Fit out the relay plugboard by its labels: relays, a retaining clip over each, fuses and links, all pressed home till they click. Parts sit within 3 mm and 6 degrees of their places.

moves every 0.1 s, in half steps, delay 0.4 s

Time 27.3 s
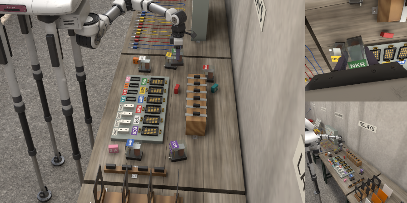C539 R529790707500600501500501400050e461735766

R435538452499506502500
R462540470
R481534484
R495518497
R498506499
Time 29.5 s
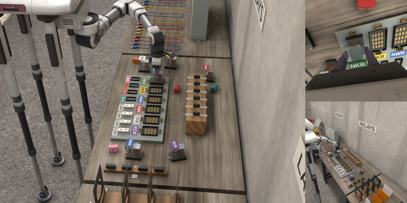C539 R504807688501600501491501400050e461741767

hold
hold
hold
hold
R499498502499500502512
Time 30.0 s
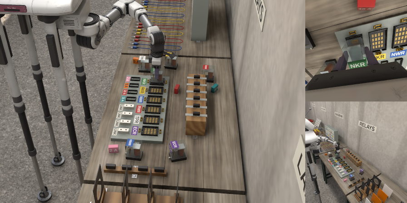C539 R504807688501600501491501400050e460741767

hold
hold
hold
R500500500
hold
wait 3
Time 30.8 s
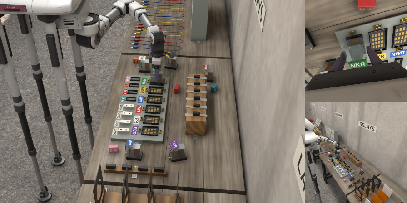C539 R504807688500600501491501400062e460740767

R500484500
R501466503
R503442507e490482506
R509432517500502500512e484478507
R521442543500504500500e467478515
R534462572500504500500e453488523
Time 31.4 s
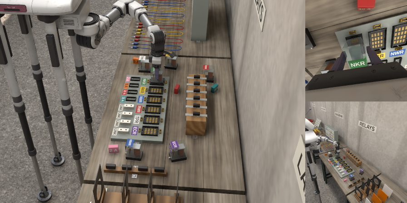C539 R504805688500600500491500400062e460740767

R542480590500506500500
R544490594500506500500
R544496594500506500500
R546496595500506500500
R545496597501506498500
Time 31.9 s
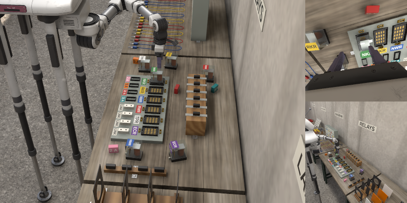C539 R508792698500600500489500401074e454736770

R542500593501506498500
R536514580
R530530560500504500500
R516536535
R507532516
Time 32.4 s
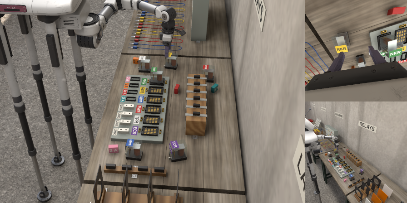C539 R519791722500600500483500401074e445738774

R501518503503500499500
R500508500
hold
hold
hold
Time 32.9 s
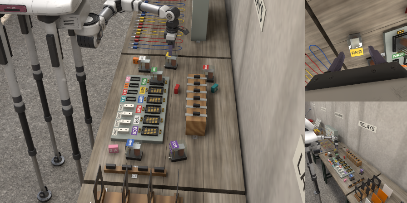C539 R524797733500600499481499402074e443742775

R501514498500506500500
R501532498500510500500
R499552497500510500500
R498560499
R500554500
R500540500
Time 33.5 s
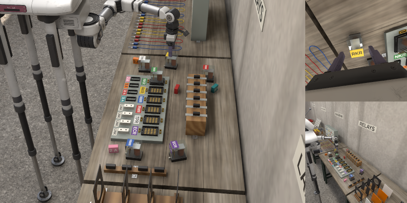C539 R524799733500600500479500402074e444742775

R500522500
hold
hold
R500500500500500500466
hold
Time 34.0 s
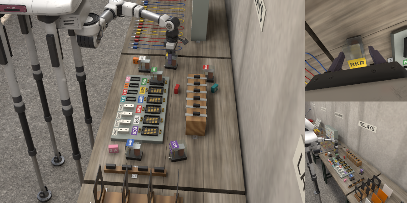C539 R524811733500600500476500403074e444748775

hold
hold
hold
hold
hold
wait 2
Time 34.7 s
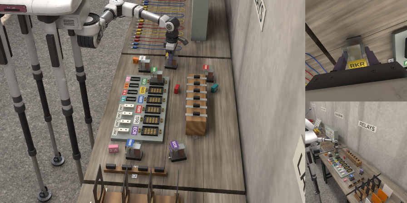C539 R524812733500600500476500403050e444749775

hold
R499482497
R497462493
R492436479498498499500
R486424461498496499500
R478420436500496500500
R472424418500494500500
R468426409500494500500
